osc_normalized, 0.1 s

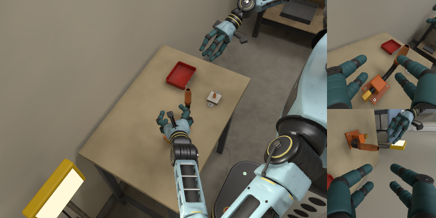R 446 -143 1078, 26 87 -41, 7 41 91, 30, tips 19 -23 131, 19 23 131, -19 23 131, -19 -23 131. L 448 122 1015, 56 -71 -43, -72 -67 19, 51, tips 19 34 131, 19 -34 131, -19 -34 131, -19 34 131. Base. Camera 162 584 1904, 31 -44 -84, -86 -50 -6

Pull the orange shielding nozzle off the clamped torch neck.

[0.012, -0.003, -0.010, -0.128, -0.020, 0.016, 0.46, 0.000, 0.000, 0.000, 0.000, 0.000, 0.000, 0.000, 0.000, 0.000, 0.000, 0.000, 0.000, -0.048, -0.074, -0.054, -0.067, -0.111, -0.010, 0.07, 0.000, 0.000, 0.000, 0.000, 0.000, 0.000, 0.000, 0.000, 0.000, 0.000, 0.000, 0.000, 0.000, 0.000, 0.000]
